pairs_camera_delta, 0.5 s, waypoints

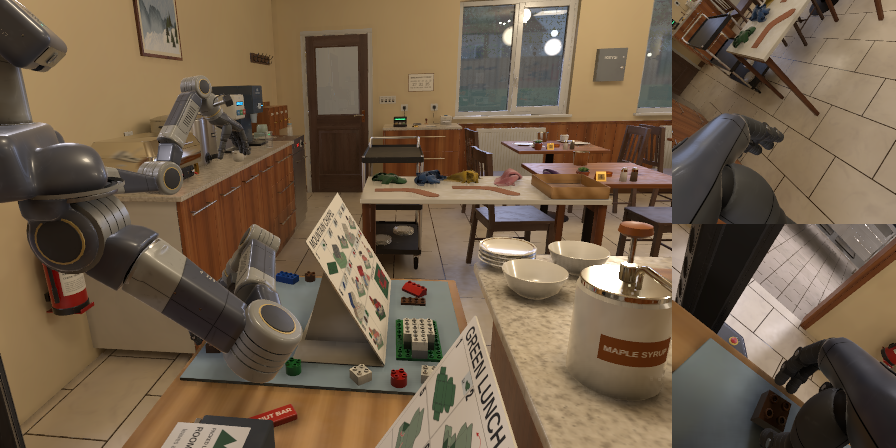R -267 246 978, 3 96 28, -100 1 6, 44, tips 15 17 124, 23 77 125, 6 76 126, -10 40 66, -22 39 59. L -332 -230 1468, 3 96 28, -55 25 -79, 96, tips 15 12 123, 21 -106 124, 4 -106 125, -13 -107 122, -28 -104 102. Base. Camera 548, -3 -96 -29

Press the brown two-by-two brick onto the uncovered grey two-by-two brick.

R: position x=+1 y=+12 z=+4 rotation rx=+0.1 ry=+0.1 rz=+0.0 grip=-32 thumb thumb_x=+0 thumb_y=+16 thumb_z=+0 index index_x=+0 index_y=-15 index_z=+0 middle middle_x=+0 middle_y=-13 middle_z=+0 ring ring_x=+0 ring_y=+0 ring_z=+0 little little_x=+0 little_y=+0 little_z=-1 | L: position x=+0 y=+0 z=+0 | base forward=+0 left=+0 turn_left=+0.0
